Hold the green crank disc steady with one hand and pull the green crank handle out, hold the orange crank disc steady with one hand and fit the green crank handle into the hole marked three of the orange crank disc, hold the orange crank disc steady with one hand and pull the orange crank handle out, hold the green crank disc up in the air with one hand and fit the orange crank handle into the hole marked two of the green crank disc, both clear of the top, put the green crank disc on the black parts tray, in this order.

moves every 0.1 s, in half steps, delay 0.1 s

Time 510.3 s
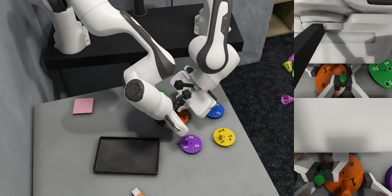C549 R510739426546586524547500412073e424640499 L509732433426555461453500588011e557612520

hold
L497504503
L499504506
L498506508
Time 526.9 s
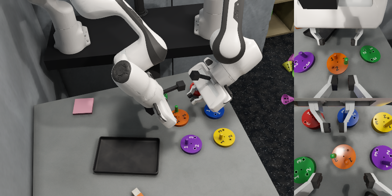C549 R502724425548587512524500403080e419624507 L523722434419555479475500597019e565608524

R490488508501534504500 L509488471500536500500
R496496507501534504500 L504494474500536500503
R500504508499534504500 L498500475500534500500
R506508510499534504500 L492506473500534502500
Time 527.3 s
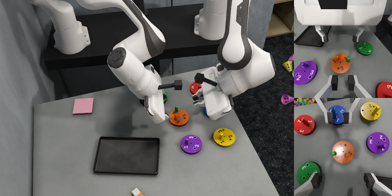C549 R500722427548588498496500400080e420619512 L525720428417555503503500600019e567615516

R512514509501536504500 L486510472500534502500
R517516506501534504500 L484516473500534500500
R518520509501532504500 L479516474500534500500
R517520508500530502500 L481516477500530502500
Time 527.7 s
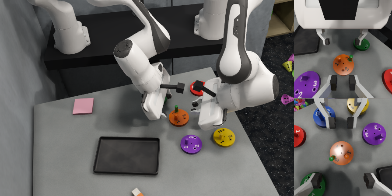C549 R502724429544589488473500404080e424619515 L523722423420555523527500596022e567623509

R513516507500524502500 L488512483500522502500
R509508504500516502500 L493508488500514500500
L495504495500506500500
hold
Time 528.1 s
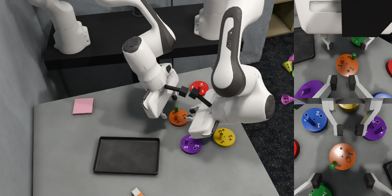C549 R505728430539590480454500411080e430621518 L520725419426555538545499589022e566634502

hold
R500500500500500500500
R502504500 L496502501
R507522498 L480510507
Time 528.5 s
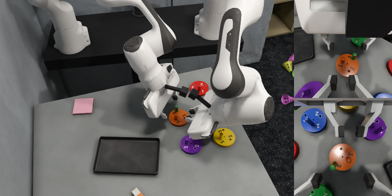C549 R505728430539590480454500411080e430621518 L519725419425555538545500589022e566634502

R512538495 L465520516
R512542493 L460526521
R514532493e518528492 L464524520
R509524496 L474520512500500500500
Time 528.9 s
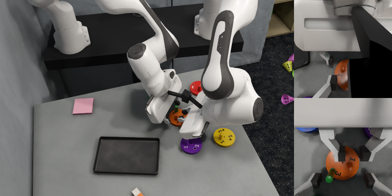C549 R507736429539590480454500411080e433628515 L511730423425555538545500589022e563634502

R506516499 L484516508
R503510497 L490512506
R504508499 L493508504
R502506499 L498506501
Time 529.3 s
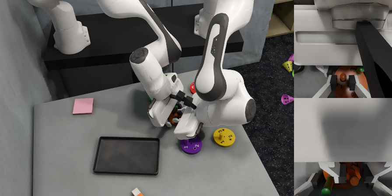C549 R509739428539590480454500411080e434630514 L508733424425555538545500589022e562635501

R502506499
L500500500
hold
R500500502500500500460 L498500500500500500478
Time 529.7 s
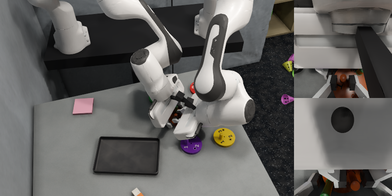C549 R509739428539590480454500411080e435631514 L508733424425555538545500589022e561635501

R500500500500500500460
R500500500500500500460
hold
L502500500
R500500500500500500490
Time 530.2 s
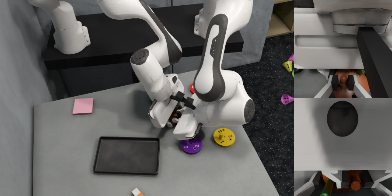C549 R509740428539590480454500411073e435631514 L508733424425555538545499589011e561635501

R500500500500500500490
R500500500500500500490
L500500500
hold
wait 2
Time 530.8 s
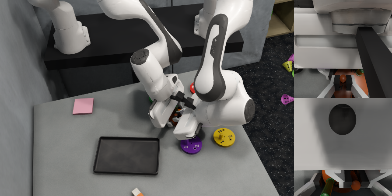C549 R509740428539590480454500411073e435631514 L508733424425555538545500589011e561635501

hold
hold
R500504500
R500506500
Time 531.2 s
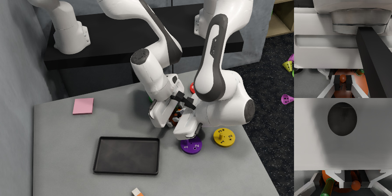C549 R509740428539590480454500411073e435631514 L508733424425555538545499589011e561635501

R500508500
L500496500
R500510500 L500494500
L500490500
R498510501 L498486500
R498506501 L498482500
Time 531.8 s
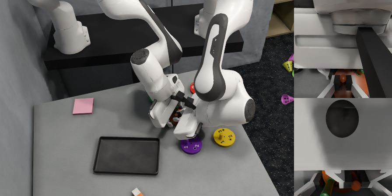C549 R509739428539589479454499411073e435631514 L508733424426555538545500589011e561634502

R498504501 L498482500
R500502500 L500490500
hold
L502502500
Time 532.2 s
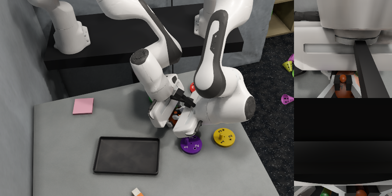C549 R509740428539590480454500411073e435631514 L508730424425555538545500589011e562633502

hold
R500502500500500500510
hold
hold
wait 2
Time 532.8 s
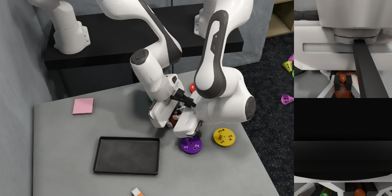C549 R509740428540590480454500411074e435631513 L508730424425555538545500589011e562633502

hold
R500498500 L502500499
R493482504 L516496492
R483464510 L529490484
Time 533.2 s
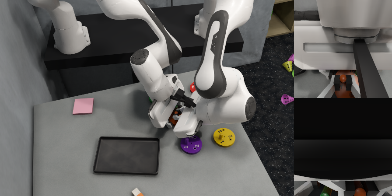C549 R508739429539590480454500411080e434629514 L509730424425555538545500589011e562633502

R470456530498496500500 L513468479500496500500
R459466552499490498500 L487448478500494500500
R451474566499488496500 L459434484500492500500
R449484572499486494500 L446438487500490500500
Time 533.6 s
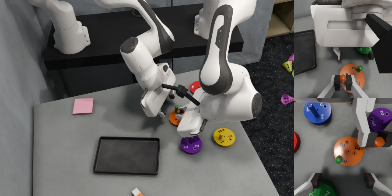C549 R499730439543588480459499409080e425617518 L508719419424555535541499591011e562631504

R449488574499486494500 L440440492500490500500
R453490567499488494500 L447444491498490500500
R467492552499490496500 L461458492498492501500
R477496534500492498500e479484511 L473472493500494502500
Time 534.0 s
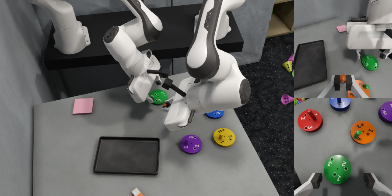C549 R490728452548586482467499406080e415611519 L497708417422555529535500594011e559626507

R487500518 L488488497
L496494499
hold
hold
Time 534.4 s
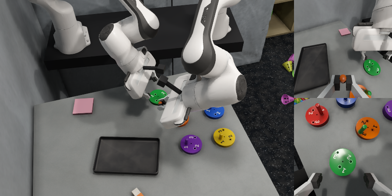C549 R488728455549586484469499405080e411609520 L495706417421555528533500594011e558625508

R509522498
R518542494
R518548494
R516536494
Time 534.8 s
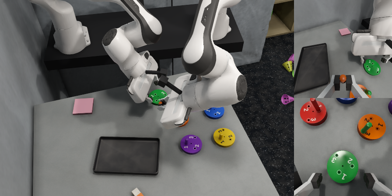C549 R491735454549586484470500405080e414614514 L495706417421555528533500594011e558625508

R511526497
R507516498
R504506499
R502504499
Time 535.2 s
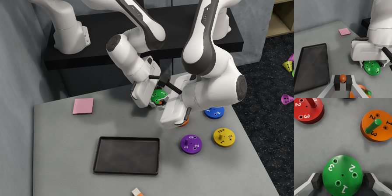C549 R493739454549586484470500405080e415617511 L495706417421555528533500594011e558625508

hold
R500502500
R500502500500500500460
R500500500500500500460
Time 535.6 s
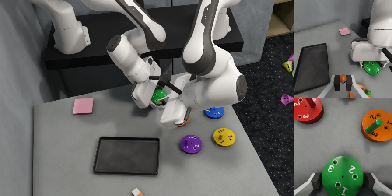C549 R493739454549586484470500405080e415618510 L495706417421555528533500594011e558625508

R500500500500500500460
R500500500
hold
R500500500500500500490
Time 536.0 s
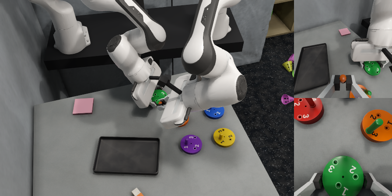C549 R493739454549586484470500405074e415618510 L495706417421555528533500594011e558625508

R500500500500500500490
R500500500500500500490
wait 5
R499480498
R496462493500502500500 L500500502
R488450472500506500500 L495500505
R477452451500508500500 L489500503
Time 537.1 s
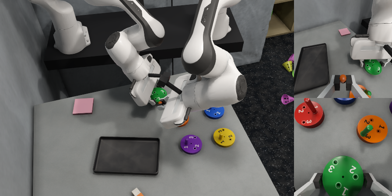C549 R492734452549586484469500405074e415615514 L494706417421555528533500594011e558625508

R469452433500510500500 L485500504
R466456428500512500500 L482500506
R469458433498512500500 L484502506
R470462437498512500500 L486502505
